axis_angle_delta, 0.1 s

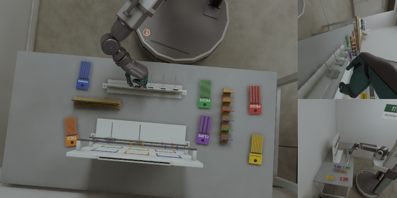R 597 -54 834, 63 18 -76, -27 96 0, 22, tips 15 19 122, 15 76 123, 6 36 87, -8 32 78, -18 32 70. Base. Camera 757 50 2066, -9 -3 -99, -34 94 0

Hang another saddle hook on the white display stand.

position: 0.1 0.1 -1.0; gripper: 2.2; thumb: 0.0 0.0 0.0; index: 0.0 0.0 0.0; middle: 0.0 0.0 0.0; ring: 0.0 0.0 -0.1; little: 0.0 0.0 0.0
base: 0.0 0.0 0.0
